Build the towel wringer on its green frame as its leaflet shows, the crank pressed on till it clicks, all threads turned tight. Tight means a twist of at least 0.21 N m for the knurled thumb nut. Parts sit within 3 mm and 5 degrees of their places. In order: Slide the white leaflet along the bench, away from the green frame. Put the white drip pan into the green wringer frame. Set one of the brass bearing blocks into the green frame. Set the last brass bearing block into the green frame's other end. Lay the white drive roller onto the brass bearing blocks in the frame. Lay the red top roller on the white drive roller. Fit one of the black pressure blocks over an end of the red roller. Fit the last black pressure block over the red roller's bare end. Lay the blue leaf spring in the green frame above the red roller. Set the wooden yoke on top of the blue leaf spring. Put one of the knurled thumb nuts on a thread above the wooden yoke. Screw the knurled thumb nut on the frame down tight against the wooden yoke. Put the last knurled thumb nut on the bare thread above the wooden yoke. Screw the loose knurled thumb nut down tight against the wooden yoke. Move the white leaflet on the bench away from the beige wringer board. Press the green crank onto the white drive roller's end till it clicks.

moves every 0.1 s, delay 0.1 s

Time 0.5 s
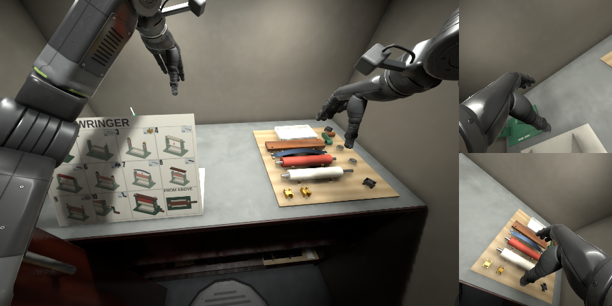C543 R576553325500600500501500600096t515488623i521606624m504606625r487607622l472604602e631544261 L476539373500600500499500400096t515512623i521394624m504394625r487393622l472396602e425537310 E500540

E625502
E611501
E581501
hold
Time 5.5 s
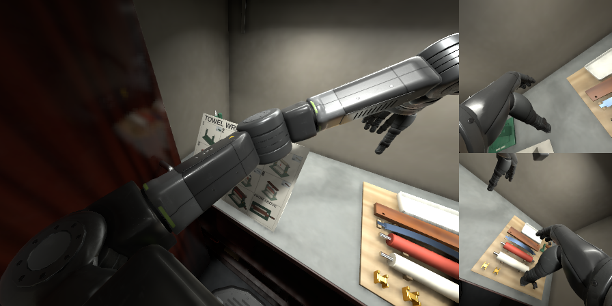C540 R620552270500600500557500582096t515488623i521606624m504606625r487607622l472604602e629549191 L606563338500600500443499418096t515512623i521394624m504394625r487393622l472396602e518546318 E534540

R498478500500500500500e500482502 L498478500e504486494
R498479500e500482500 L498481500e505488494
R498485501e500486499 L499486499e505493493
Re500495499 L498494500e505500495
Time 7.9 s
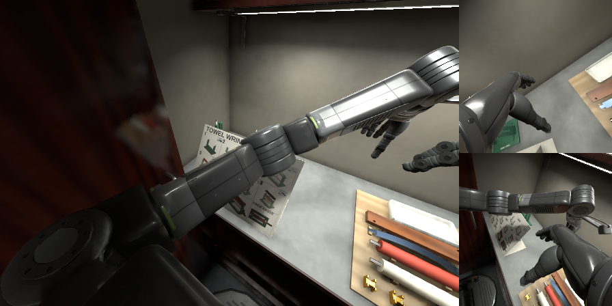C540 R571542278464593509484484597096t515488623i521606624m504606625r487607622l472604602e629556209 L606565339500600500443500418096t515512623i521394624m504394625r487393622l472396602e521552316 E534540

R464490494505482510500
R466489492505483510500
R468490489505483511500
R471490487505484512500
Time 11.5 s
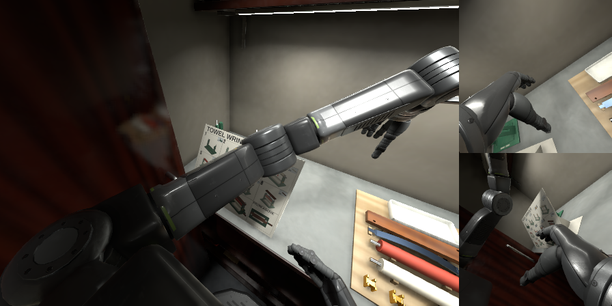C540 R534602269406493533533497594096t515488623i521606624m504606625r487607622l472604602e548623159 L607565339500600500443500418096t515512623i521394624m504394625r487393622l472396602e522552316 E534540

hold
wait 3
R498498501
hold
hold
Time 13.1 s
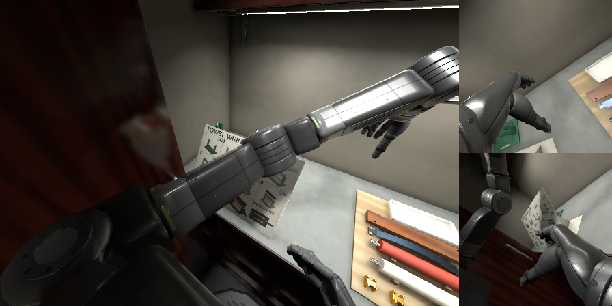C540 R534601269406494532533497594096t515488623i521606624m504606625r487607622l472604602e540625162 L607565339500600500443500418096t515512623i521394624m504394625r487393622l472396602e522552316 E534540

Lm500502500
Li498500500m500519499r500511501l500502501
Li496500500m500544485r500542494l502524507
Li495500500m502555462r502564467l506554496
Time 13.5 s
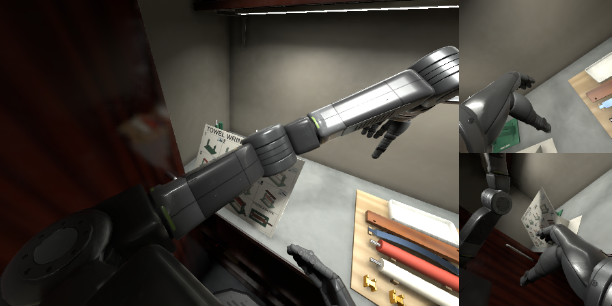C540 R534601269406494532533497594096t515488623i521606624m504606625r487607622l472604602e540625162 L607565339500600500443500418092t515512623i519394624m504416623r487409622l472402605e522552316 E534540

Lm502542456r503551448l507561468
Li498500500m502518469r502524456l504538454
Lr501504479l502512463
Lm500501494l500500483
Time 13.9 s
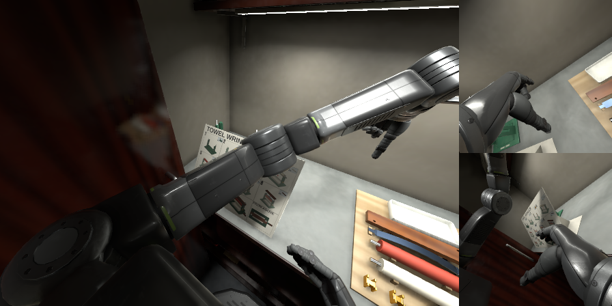C540 R534601269406494532533497594096t515488623i521606624m504606625r487607622l472604602e540625162 L607565339500600500443500418072t515512623i516395624m506456579r490461571l478461565e522552316 E534540

Li500501500m500500495r500499495l501500494
L498498501t500494501i500506501
L498497501t500489501i500511501
L499496501t500488501
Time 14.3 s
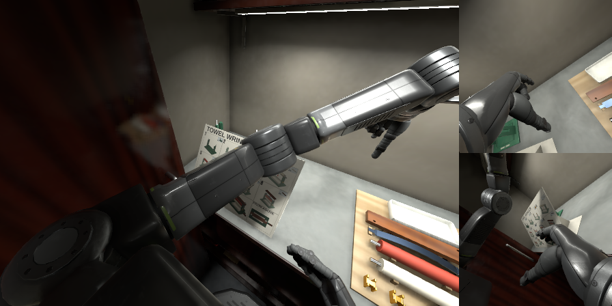C540 R534601269406494532533497594096t515488623i521606624m504606625r487607622l472604602e540625162 L607565339500600500443500418063t515506624i516401625m506456574r490460566l479461559e522551316 E534540

Li500507500
L499499500t500494500i500506500
Lt500495501i500506501
Lt500485500i500516500m500500497r500500497l500499498
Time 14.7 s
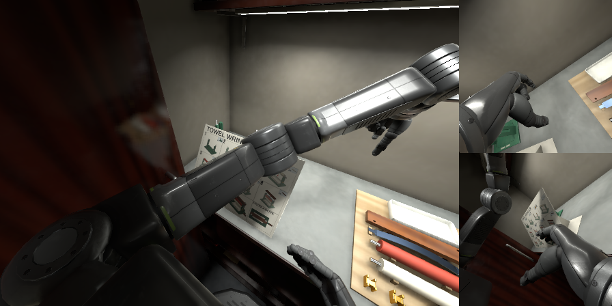C540 R534601269406494532533497594096t515488623i521606624m504606625r487607622l472604602e540625162 L607565339500600500443500418049t515497625i516410625m506456574r490460566l479461559e522551316 E534540

Lt500499500i499500500m501500500r500500499l500499500
Lm500500501r500500501l500500501
L499499501r500500501
hold
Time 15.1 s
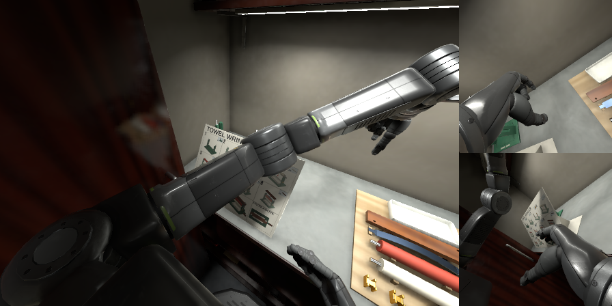C540 R534601269406494532533497594096t515488623i521606624m504606625r487607622l472604602e540625162 L607565339500600500443500418046t515495625i515411625m506456574r490460566l479461560e522551316 E534540

L499499501
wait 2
B500499499
B501494495
B503484487
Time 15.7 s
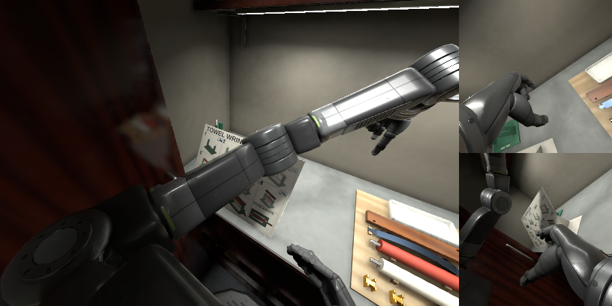C540 R534601269406494532533497594096t515488623i521606624m504606625r487607622l472604602e541625162 L607564339500600500443500418048t515496625i515411625m506456575r490460566l479461560e522551316 E534540

B504472478
B505461470
B506452463
B507446457
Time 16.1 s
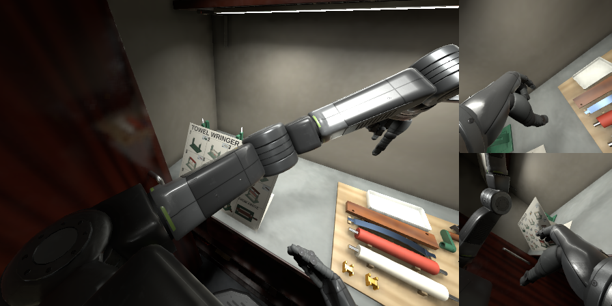C540 R535601269406494532533497594096t515488623i521606624m504606625r487607622l472604602e542625161 L607564339500600500443500418048t515496625i515411625m506456575r490460566l479461560e523551315 E534540

B508442454
B508440452
L497499501 B508440452
B507444455
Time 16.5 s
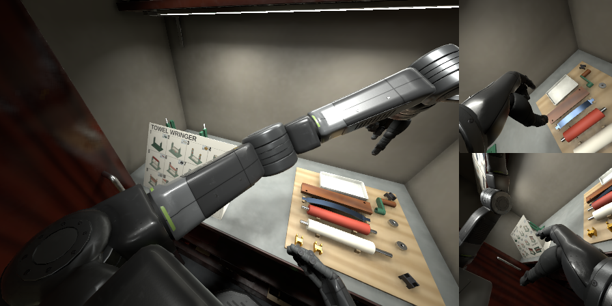C540 R534601269406494532533497594096t515488623i521606624m504606625r487607622l472604602e540625162 L607565339500600500443500418048t515496625i515411625m506456575r490460566l479461560e521551316 E534540

B506449459
B506455464
B505463471
B504474480
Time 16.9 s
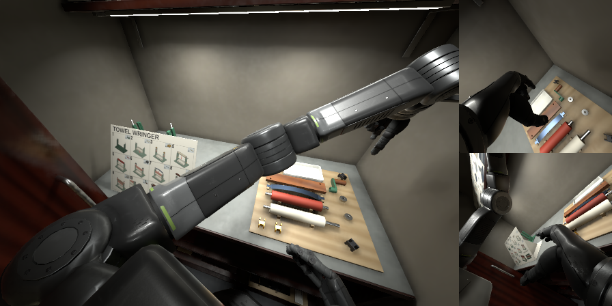C539 R533601270406493532533497594096t515488623i521606624m504606625r487607622l472604602e539625163 L606565340499600500443500418048t515496625i515411625m506456575r490460566l479461560e520551317 E534540

B502486489
hold
hold
hold
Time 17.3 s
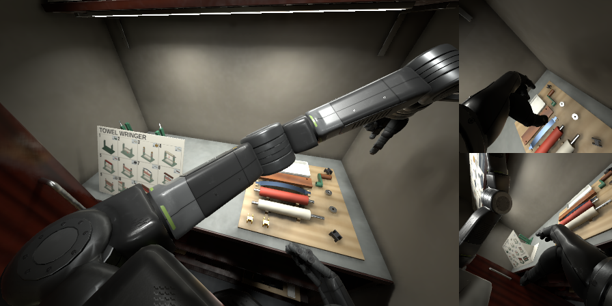C540 R533601270406494532533497594096t515488623i521606624m504606625r487607622l472604602e540625162 L606565340500600500443500418048t515496625i515411625m506456575r490460566l479461560e521551317 E534540

hold
hold
hold
hold
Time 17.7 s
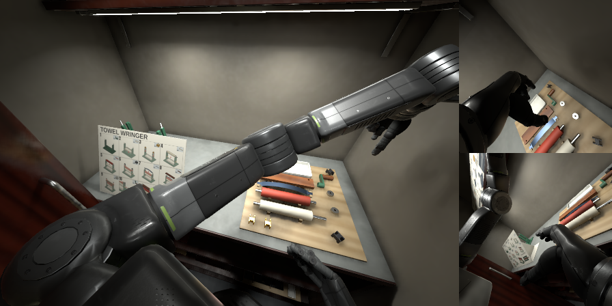C540 R534601269406494532533497594096t515488623i521606624m504606625r487607622l472604602e540625162 L607565339500600500443500418048t515496625i515411625m506456575r490460566l479461560e521551316 E534540

hold
hold
hold
L498499503
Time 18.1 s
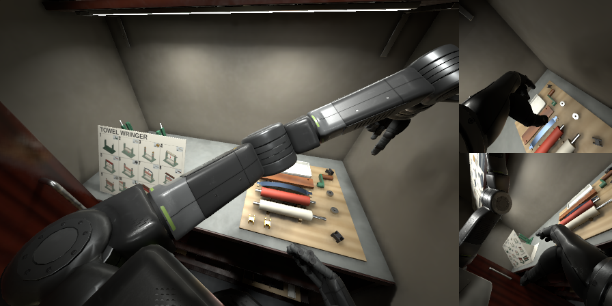C540 R534601269406494532533497594096t515488623i521606624m504606625r487607622l472604602e540625162 L607565340500600500443500418048t515496625i515411625m506456575r490460566l479461560e522551316 E534540

L494499509500499499500
L488498517499499498500
L482498524498498497500e483505519
L477498531498498496500e479503524
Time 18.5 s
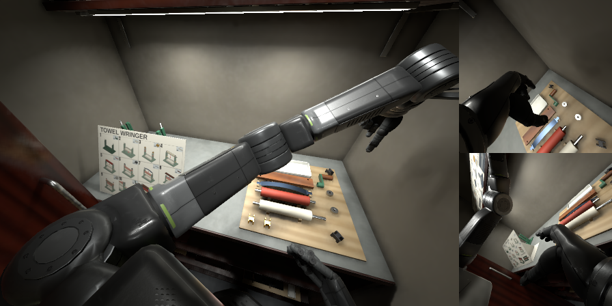C540 R534601269406494532533497594096t515488623i521606624m504606625r487607622l472604602e540625162 L603564345502600499444500417048t515496625i515411625m506456575r490460566l479461560e518552321 E534540

L472499536499498496500e472506527
L466500538499498496500e468508529
L460501540499497496500e463509530
L454502541499496496500e457510530
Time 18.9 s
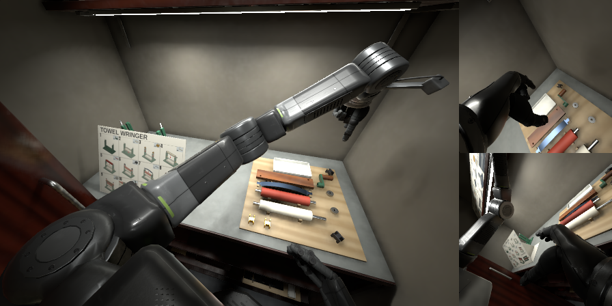C540 R534601269406494532533497594096t515488623i521606624m504606625r487607622l472604602e540625162 L591564360507600498447502415048t515496625i515411625m506456575r490460566l479461560e506555332 E534540

L448501541499497496500e452510529
R499500500 L443504539499497497500e447510527
L440505535499497497500e442509524
L437507530500497498500e439508520
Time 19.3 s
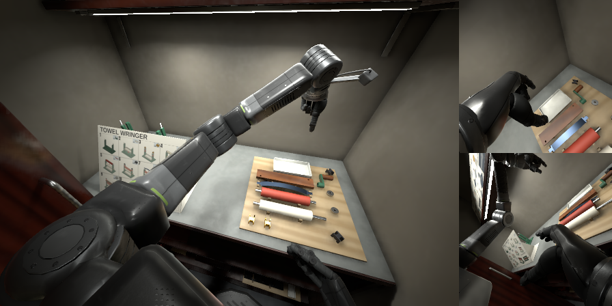C540 R534601269406494532533497594096t515488623i521606624m504606625r487607622l472604602e541625161 L570566375513599497451504413048t515496625i515411625m506456575r490460566l479461560e485559342 E534540

L435508524500497499500e438508515
L436509518500498500500e438509509
L436510513500498501500e438506505
L439510507500498502500e442502501
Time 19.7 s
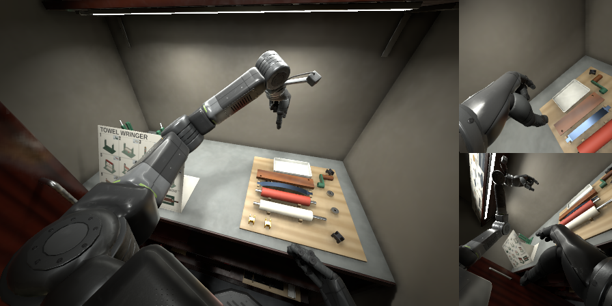C540 R534601269406494532533497594096t515488623i521606624m504606625r487607622l472604602e541625161 L545570384514599498454505411048t515496625i515411625m506456575r490460566l479461560e460563347 E534540

L443510502500498503500e445501497
L446510499499498503500e449499494
L452509496499499503500e453500491
L459508494499499503500e458497490
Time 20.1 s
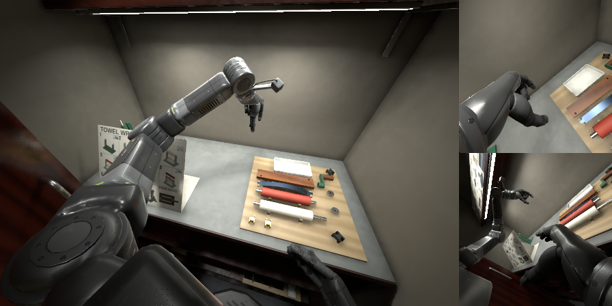C540 R534601269406494532533497594096t515488623i521606624m504606625r487607622l472604602e541625162 L523574384510599498456503410048t515496625i515411625m506456575r490460566l479461560e439563345 E534540

L466507493499499503500
L472506493499499503500
L479504494
L486503495499500502500
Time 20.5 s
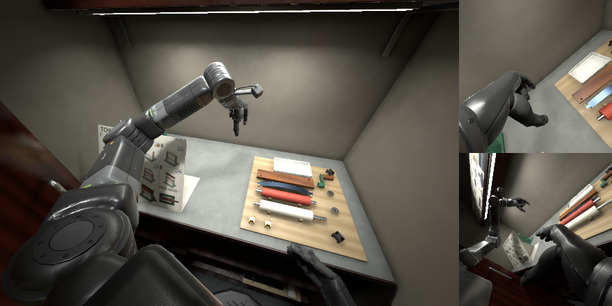C540 R534601269406494532533497594096t515488623i521606624m504606625r487607622l472604602e541625162 L511577381507600498457501410048t515496625i515411625m506456575r490460566l479461560e428563342 E534540

L494501498
hold
hold
hold
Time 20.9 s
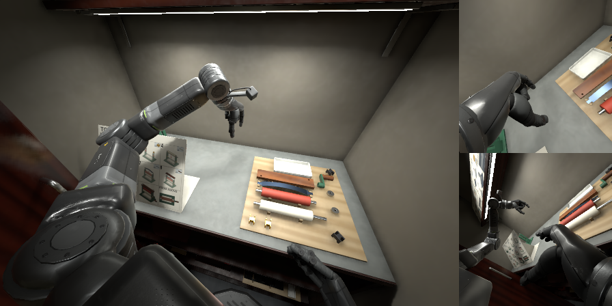C540 R534601269406494532533497594096t515488623i521606624m504606625r487607622l472604602e541625162 L509577381506600497457500410048t515496625i515411625m506456575r490460566l479461560e426562341 E534540

hold
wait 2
L503499499
L504499498
hold
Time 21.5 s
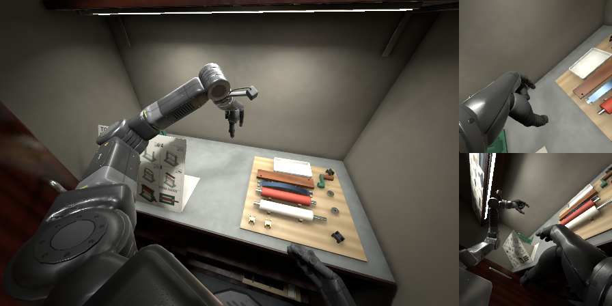C540 R534601269406494532533497594096t515488623i521606624m504606625r487607622l472604602e541625162 L509577381506600497457500410048t515496625i515411625m506456575r490460566l479461560e427562341 E534540

hold
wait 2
L499501503
L494503509498501502500e496493499
L486506516496502504500e493491498
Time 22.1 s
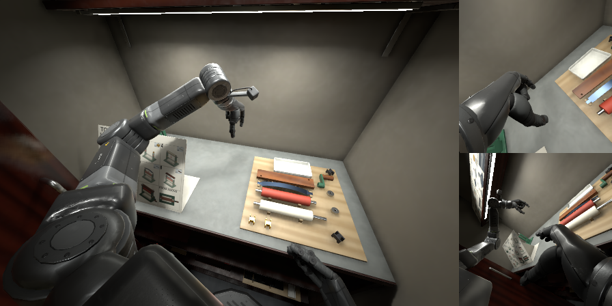C540 R534601269406494532533497594096t515488623i521606624m504606625r487607622l472604602e541625162 L509578381506600497457500410048t515496625i515411625m506456575r490460566l479461560e426562341 E534540

L478508523495502505500e491488497
L469510529494502504500e487487495
L459511535494501504500e482485492
L448510538494501502500e481486491
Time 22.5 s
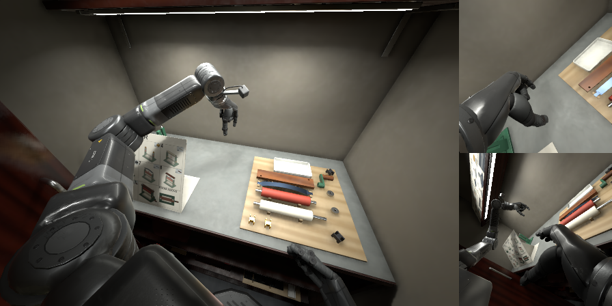C540 R534601269406494532533497594096t515488623i521606624m504606625r487607622l472604602e541625162 L498581391500599489455490411048t515496625i515411625m506456575r490460566l479461560e421557339 E534540

L437509541494500500500e479486490
Re499499500 L428508542495498498500e479487487
Re499502500 L421508540498496496500e478488486
L415506536501494495500e478492484
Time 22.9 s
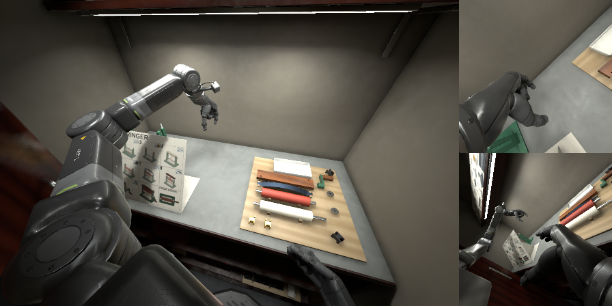C540 R534602269406494532533497594096t515488623i521606624m504606625r487607622l472604602e541625161 L473586407500598481455484412048t515496625i515411625m506456575r490460566l479461560e413552335 E534540

L411505530503493495500e479494483
L412505524505493495500e481495484
L415505518507492496500e482497486
L424504512507492497500e485499486
